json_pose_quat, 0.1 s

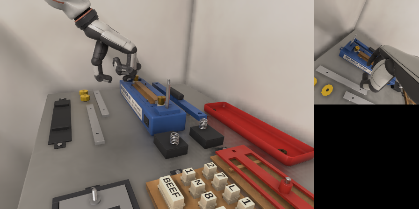R 607 109 83, 1 1 -100, 94 -35 1, 17, tips 24 39 154, 24 94 157, 9 61 105, -14 58 93, -30 56 85. Base. Camera 270 -430 266, 64 67 -38, 73 -68 5
{"arm": {"position": [0.607, 0.109, 0.083], "rotation": [0.001, -0.822, -0.569, -0.008], "gripper": 0.017, "thumb": [0.024, 0.039, 0.154], "index": [0.024, 0.094, 0.157], "middle": [0.009, 0.061, 0.105], "ring": [-0.014, 0.058, 0.093], "little": [-0.030, 0.056, 0.085]}, "base": [0.000, 0.000, 0.000]}

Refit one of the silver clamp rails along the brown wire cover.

{"arm": {"position": [0.584, 0.143, 0.059], "rotation": [0.003, -0.820, -0.573, 0.002], "thumb": [0.024, 0.038, 0.154], "middle": [0.009, 0.062, 0.105], "little": [-0.029, 0.056, 0.085]}}
